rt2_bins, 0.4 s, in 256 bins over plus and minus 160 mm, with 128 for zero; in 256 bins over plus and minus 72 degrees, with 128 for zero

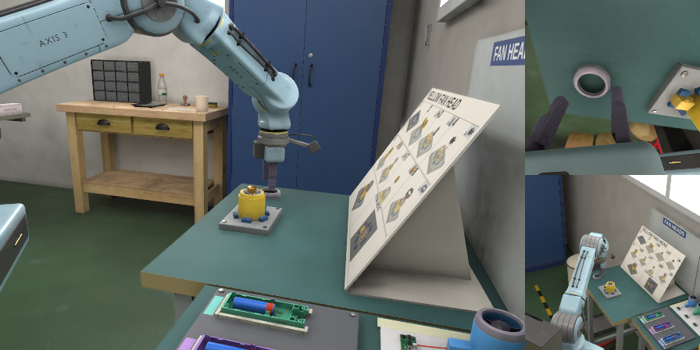R 675 227 43, 0 0 -100, -14 -99 0, 61. Base. Camera 378 -584 298, 31 91 -27, 95 -31 3

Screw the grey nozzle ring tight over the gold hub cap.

0 130 128 120 128 128 128 38 128 128 128
